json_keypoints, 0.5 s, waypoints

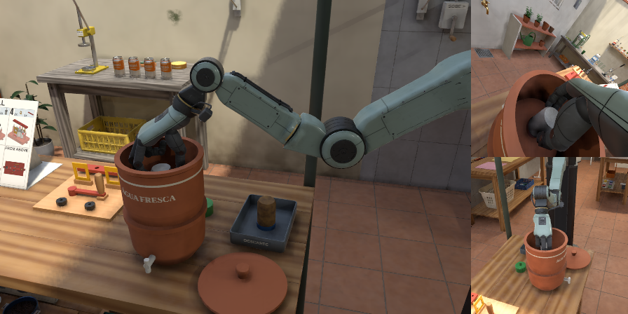R 836 -51 227, 0 -2 -100, 100 10 0, 55, tips 19 19 149, 31 93 150, 8 93 150, -13 48 80. Camera 666 775 681, -1 -89 -45, -100 2 -1
{"arm": {"points": [835.9, -49.1, 347.4, 798.1, -54.7, 227.6, 873.2, -47.3, 227.3], "thumb": [19.0, 18.6, 148.8], "index": [30.7, 93.2, 150.1], "middle": [8.2, 93.2, 149.7], "ring": [-13.4, 48.2, 79.7]}}

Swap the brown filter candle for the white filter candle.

{"arm": {"points": [835.6, -51.7, 347.1, 810.3, -78.4, 227.0, 862.3, -25.1, 227.3], "thumb": [19.0, 19.6, 148.8], "index": [30.7, 92.2, 150.1], "middle": [8.2, 93.1, 149.7], "ring": [-13.4, 48.2, 79.8]}}
